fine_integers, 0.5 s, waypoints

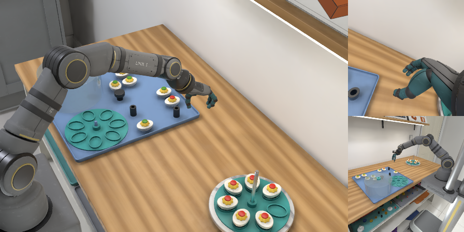R 655 128 108, 7 19 -98, 93 -37 0, 48, tips 13 9 105, 20 70 106, 6 70 106. Base. Camera 11 -833 1021, 38 67 -64, 87 -50 0
65518,12802,10755,-24960,-16893,-2560,4825,1291,908,10452,2026,6984,10568,583,7001,10560,0,0,0

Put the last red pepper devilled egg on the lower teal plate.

64718,25613,7644,-20895,-21235,-2102,4834,1291,892,10449,2023,6926,10564,578,6965,10561,0,-6,0
